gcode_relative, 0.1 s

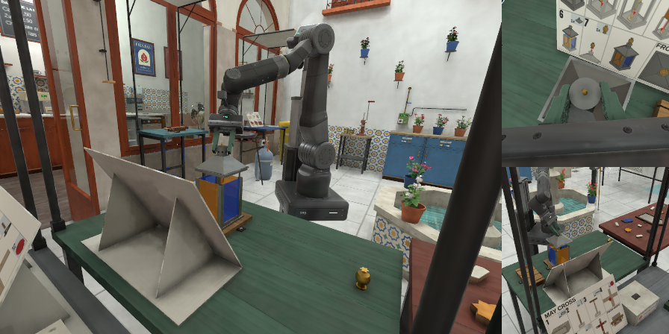R 283 -399 1054, 63 -12 -76, -20 -98 0, 37. Camera 997 -379 1192, -96 10 -26, 9 99 4

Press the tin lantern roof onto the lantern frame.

G91 G1 X-1.2 Y-0.9 Z-3.0 A0.0 B0.0 C0.0 S0.0
